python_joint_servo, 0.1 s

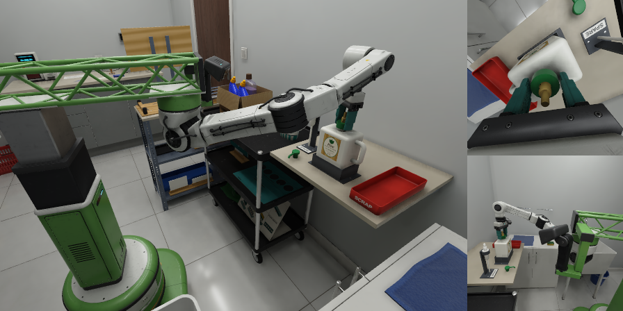R joints 42 107 -79 57 -81 108 -155, 906 -85 202, 0 0 -100, 11 99 0, 53. Torso joints 306. Base. Camera 327 -780 553, 19 84 -51, 97 -24 -3
arm.servo_j([0.730, 1.862, -1.385, 0.995, -1.416, 1.878, -2.714])
arm.gripper.move(0.053)
torso.move(0.306)
base.move(0.000, 0.000, 0.000)

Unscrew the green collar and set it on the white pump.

arm.servo_j([0.732, 1.866, -1.389, 0.998, -1.410, 1.876, -2.572])
